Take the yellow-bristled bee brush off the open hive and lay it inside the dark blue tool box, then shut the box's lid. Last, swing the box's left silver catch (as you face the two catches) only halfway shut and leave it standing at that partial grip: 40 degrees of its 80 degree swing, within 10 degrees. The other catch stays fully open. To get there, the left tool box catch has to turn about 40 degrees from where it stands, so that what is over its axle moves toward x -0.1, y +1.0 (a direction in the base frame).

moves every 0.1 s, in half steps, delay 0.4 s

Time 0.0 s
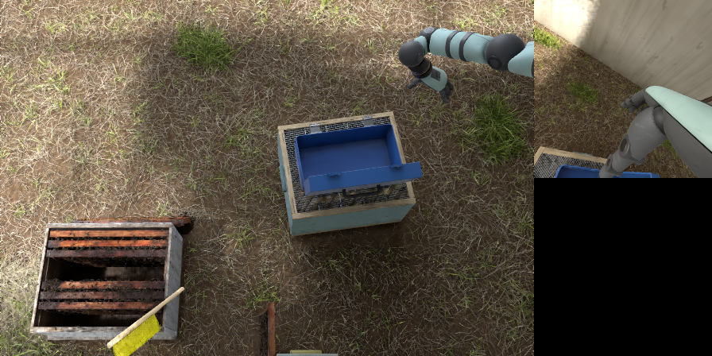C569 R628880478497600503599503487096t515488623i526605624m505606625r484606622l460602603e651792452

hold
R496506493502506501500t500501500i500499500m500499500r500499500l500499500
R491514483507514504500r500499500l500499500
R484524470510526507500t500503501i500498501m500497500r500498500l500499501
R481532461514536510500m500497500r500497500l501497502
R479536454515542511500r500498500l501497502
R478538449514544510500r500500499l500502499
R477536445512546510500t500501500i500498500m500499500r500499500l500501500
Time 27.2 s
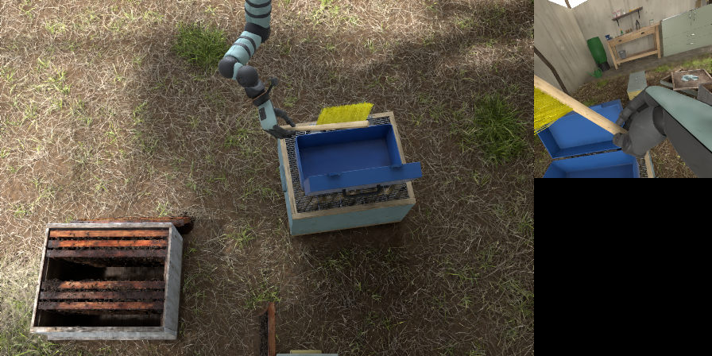C569 R512902452578561487483500401012t515532624i522559625m505558625r488557622l470555610e481896551

R508510500501498504500l502498500
R523526501500494515500t503536482l502499500
R540544500501490525500l502498499
R552558499500486534500i498477489l502498499
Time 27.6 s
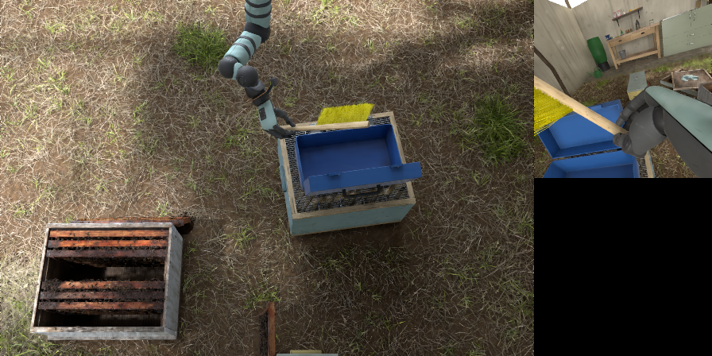C569 R512902452578561487483500401012t515532624i522559625m505558625r488557622l470555609e481896551

R561566500498484539500l502497499
R563568500500484540500l502498500
R558566503501486538500l502498500
R550558501498488533500l502498499
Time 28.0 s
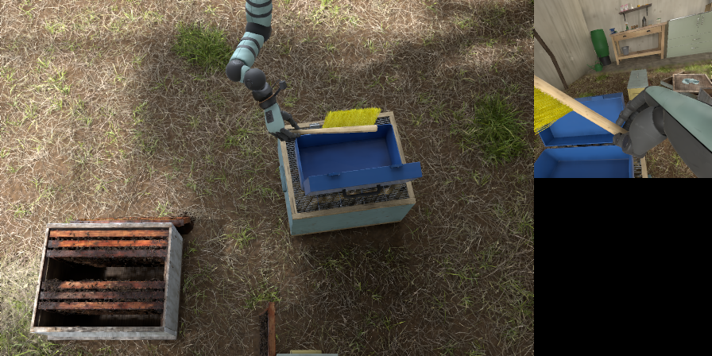C569 R517910452569572492489499401012t515532624i522559625m505558625r488557622l470554609e482896552

R547556502499488531500l502499499
R546560501499488529500l502499499
R546566499499490529500l502498499
R540574500499492525500l502498499
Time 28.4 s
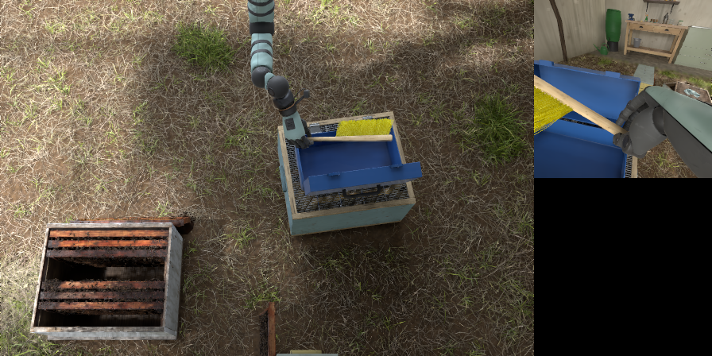C569 R530925452545589499502498400012t515532624i522559625m505558625r488557622l470554610e485896555

R530580503499492518500l502499500
R518586501498496512500l502499500
R509588499l502498500
R504588499r500496499l502497499
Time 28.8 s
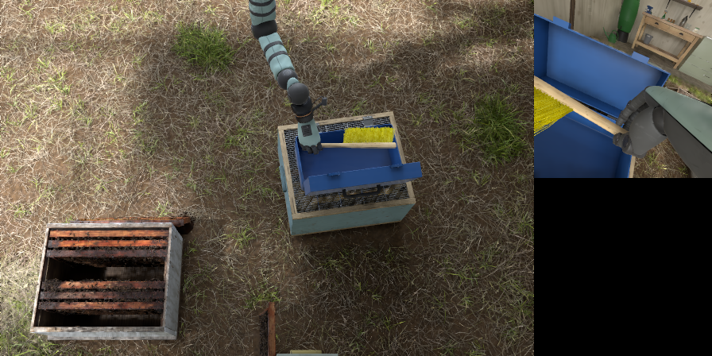C569 R539940453524597502512500401012t515532624i522559625m505558625r488557622l470554609e488896554

R502586501l502498499
R504584501500500500500l502499499
R504580501r500495498l502499500
R504564499l502498500
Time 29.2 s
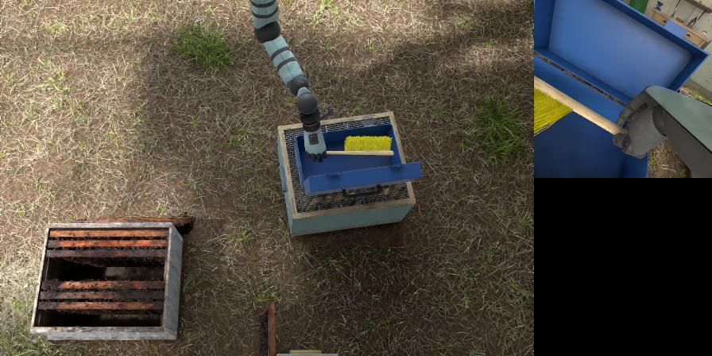C569 R542959453516599503514500401012t515532624i522559625m505558625r488557622l470554610e490896551

R500546500l502498499
R500532500l502499499
R500526500l502499500
R501524498r500496499l502499500
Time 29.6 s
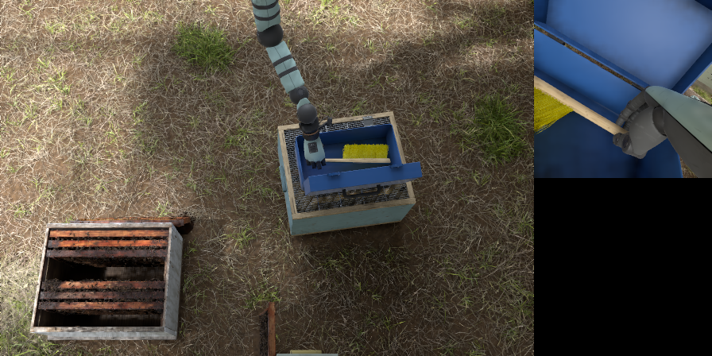C569 R543978453516599503514500401012t515532624i522559625m505558625r488556622l470555609e493895547

R501526498l502498499
R500528500t503536483r500495498l502499499
R500526500l502498499
R500526500
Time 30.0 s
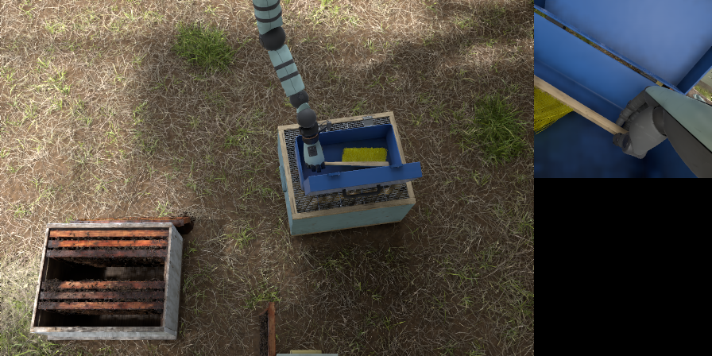C569 R543985453516599503514500401012t515532624i522559625m505558625r488556622l470555610e495894543

R500524500
R500520500
hold
Rt504537482l502499500
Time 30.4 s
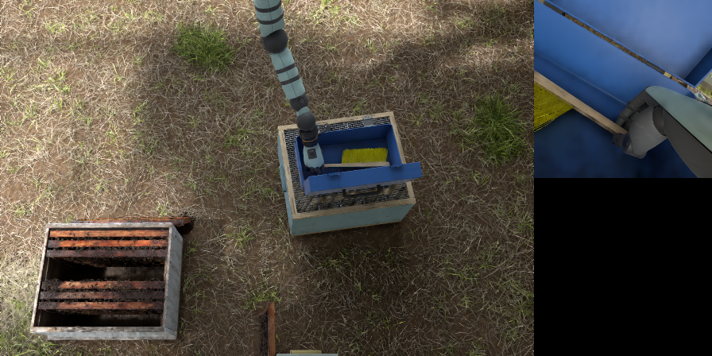C569 R543991453517599502514500401012t515532624i521559625m505558625r488557622l470555609e497893538

hold
Rl502499500
Rt502522493i499487495m500494498r500497499l501499500
Rt500502500i500499500m500499500r500499500l500500499
Rt500499500i500501500m500501500r500501500l500501500
hold
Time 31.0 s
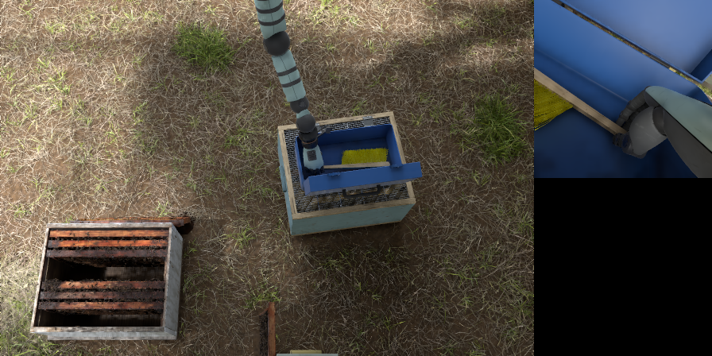C569 R543994452517599502514500401011t515531624i521558625m505558625r488556622l470554609e499892535

Rt500501499i500501500m500502500r500502500l500502500
Rt500501499i500501500m500502500r500502500l500502500
Rt500497499i500505500m500506501r499506500l499505500
Rt500495500i501508500m500512501r499510500l498509500
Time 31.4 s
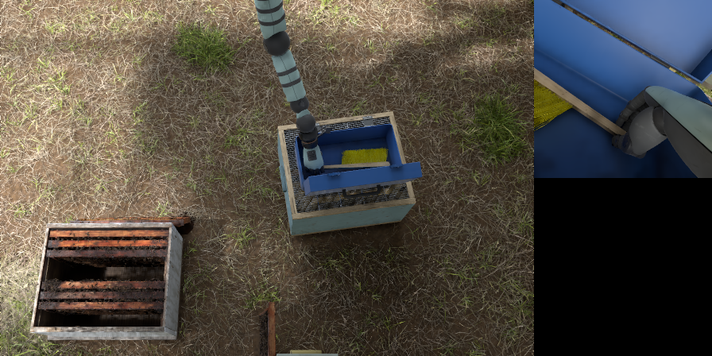C569 R543994452517599502514500401014t515529625i521559625m505557625r488556622l471554609e499892535

Rm500513501r499510500l497512500
Rt500499500m500512501r499511500
R499492502t500499500i500503500m500510501r499511500l499507500
R499472502t500497500i500504500m500510501r499511500l499505500
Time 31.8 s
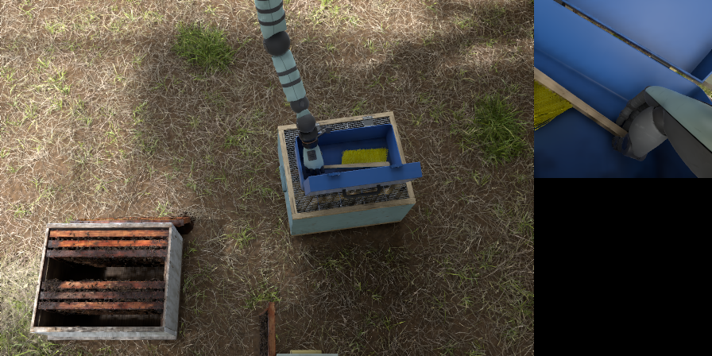C569 R543994453517599502514500401020t515527624i522563625m505560624r488560621l470558609e499892535

R499448502i500504500m500503500r500503500l499504500
R500428500t500494500i501506500m500501500r500501500l499506500
R500416500t500496500m500498500r500499500l499504500
R500410500t500494500i501506500m500502500r500503500l499506500
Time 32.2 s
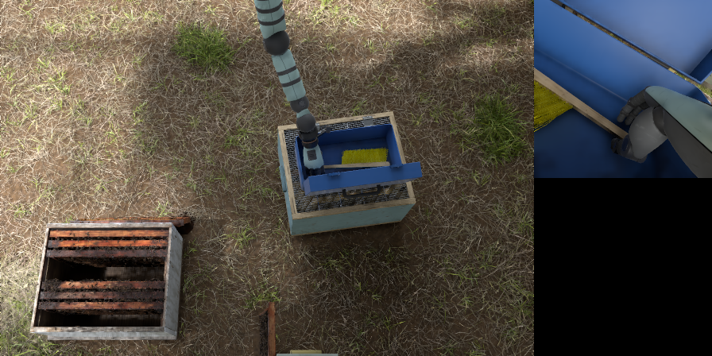C569 R543993453516599503514500401033t515524624i522569625m505575625r487574621l467570609e499892536

R500408500t500497500i500503500m500501500r500502500l499503500
R504410501498498499500t500495500i500505500m500505500r500505500l499505500
R512410502496496501500t500498500i500502500m500502500r500502500l500502500
R523406507491496501500t500495500i500505500m500505500r500504500l499504500
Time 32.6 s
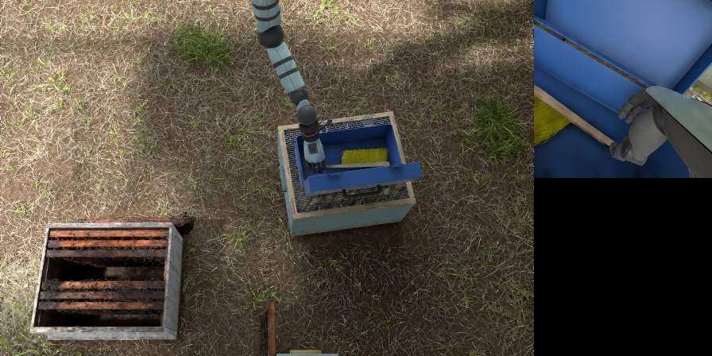C569 R543976453517599502514500401043t515518624i523576625m505577625r487577621l466576609e494895545

R534406511489494503500t500498500i500502500m500502500r500502500l500501500
R536414511489492503500t500495500i500505500m500505500r500505500l499504500
R531430509489494501500t500498500i500501500m500502500r500502500l500502500
R521452506491496501500t500495500i500504500m500504500r500504500l499504500
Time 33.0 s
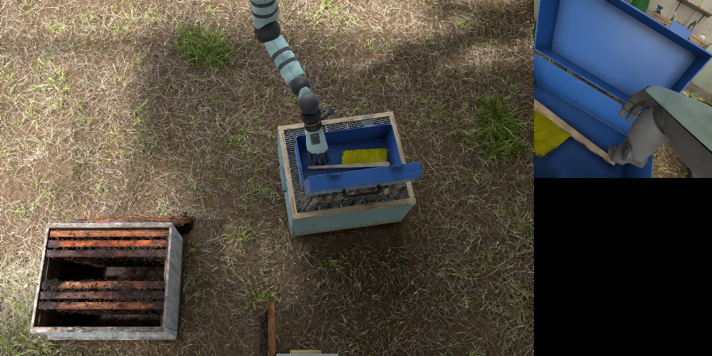C569 R545956453516599500516497401052t515514624i524580625m505581625r486581621l465581609e491896551

R513472504t500493500i501506500m500506500r499506500l499505499
R506488502498498499500t500490500i501510500m500509500r499509500l499507498
R502498499t500489500i501511500m500511500r499511500l498508497
Rt501489500i501511500m500511500r499509500l498509496
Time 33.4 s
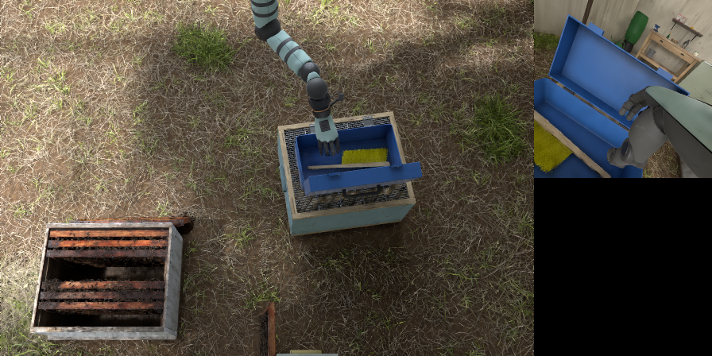C569 R552938455515599492520489403060t515509624i524584625m505585625r486585621l464585609e491896554

R500500500t501490499m500511500r499508500l498508496
Rt500492499i500505500m500508500r499506500l499506497
Ri500504499r499506500
Rt500498500
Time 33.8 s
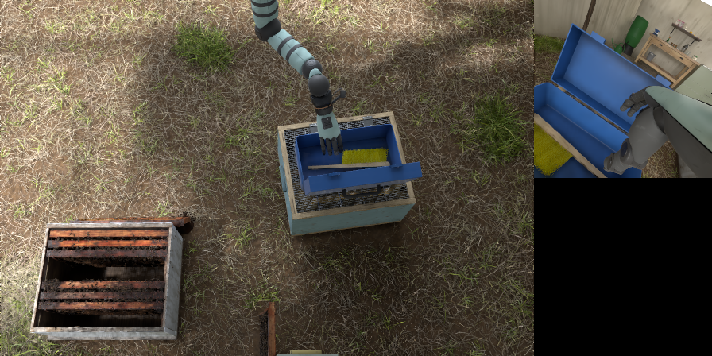C569 R553936456515598491521488403080t514499624i525595625m505594625r485595621l462593608e491896554

hold
R506494494496496501500
R518480481490488499500
R528468469484480497500
R535460461478476497500
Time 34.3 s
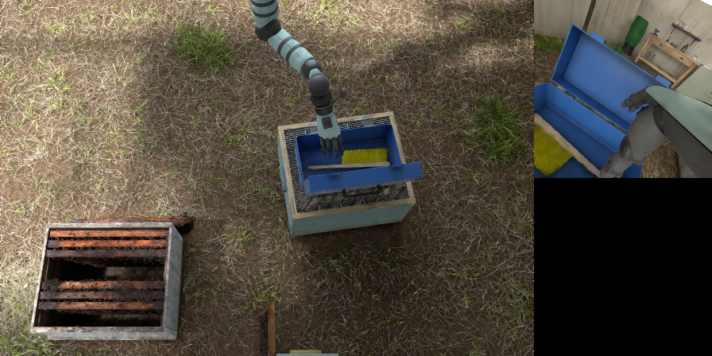C569 R553936456515598491521488403096t515487623i526604625m505606625r484605622l460602603e491896554

R540456458475474499500
R542456458476472497500
R542458450476472497500
R543462440478474497500
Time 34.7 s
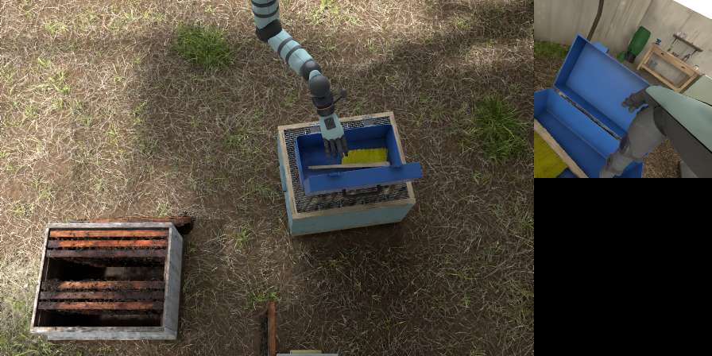C569 R556932452517597485530481406096t515487623i526605624m505606625r484606622l460602603e492896552

R548472427482480497500
R547490414489488496500
R543506415492494498500
R536518423
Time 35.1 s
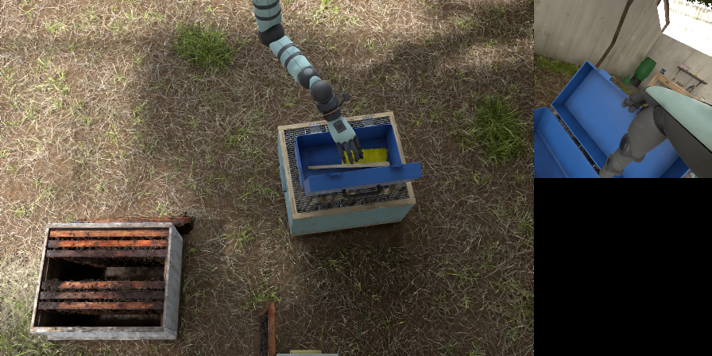C569 R566922441522593471548464420096t515488623i526605624m505606625r484606622l460602603e495895545

R530532442499500498500
R522544461
R514544483
R509532505
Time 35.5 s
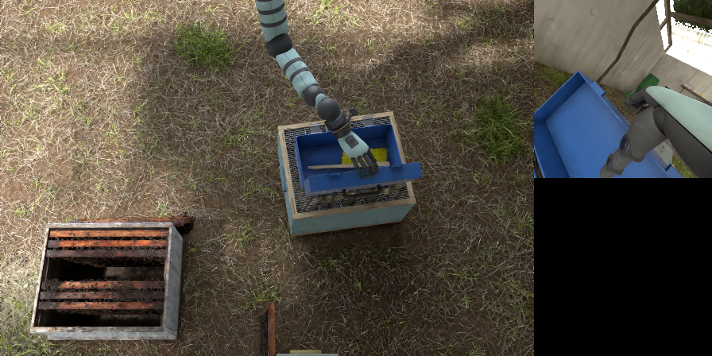C569 R576919423527590465555455430096t515488623i526605624m505606625r484606622l460602603e502889529

R503512530
R496490553
R491480570
R489482578498500499500
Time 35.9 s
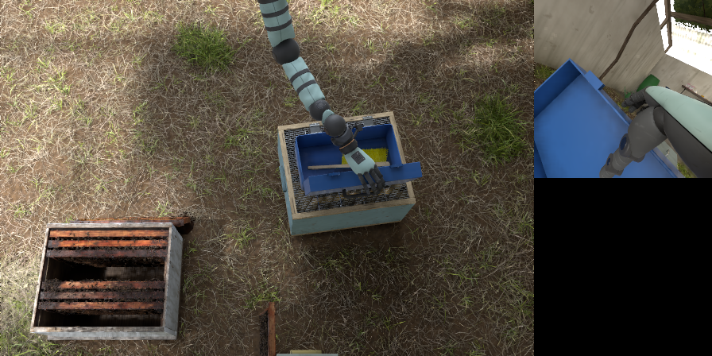C569 R582927414528589464555455430096t515488623i526605624m505606625r484606622l460602603e507884519

R489490576497500497500
R491496577497500497500i500495502
R491502579494500498500
R491508579494498498500i499493502
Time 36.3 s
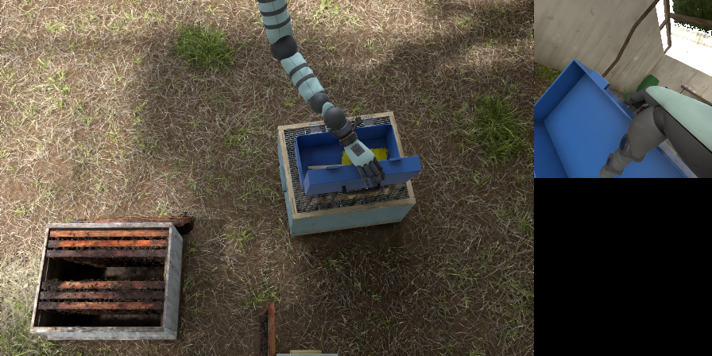C569 R581926423528589464554454430096t515488623i526608623m505606625r484606622l460602603e505888528

R488514580495498496500i499492503
R489512578494500494500
R487520576488500490500
R487536569483500486500
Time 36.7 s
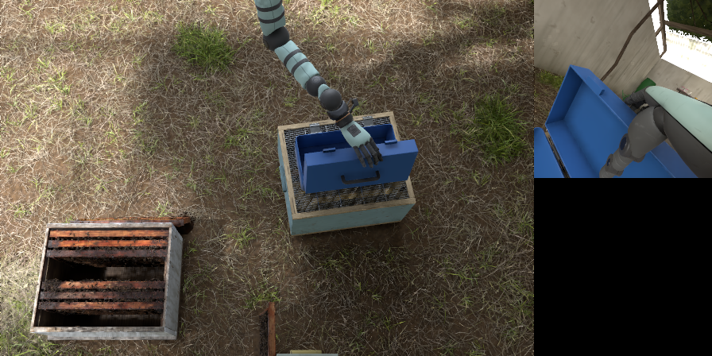C569 R579923439531586460552450431096t515488623i526609623m505606625r484606622l460602603e498894543

R485548564479500485500i500498500
R486556559478500483500i500502499
R489564551478500483500i500504499
R490568545476500482500i500504499
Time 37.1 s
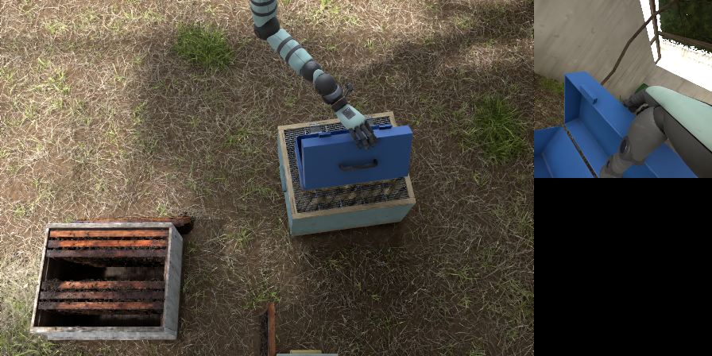C569 R577925456536582455550442435096t515488623i526603625m505606625r484606622l460602603e488896557

R491566537476500482500
R489560528478500483500
R489550522482500484500t499502501
R490530520486500490500
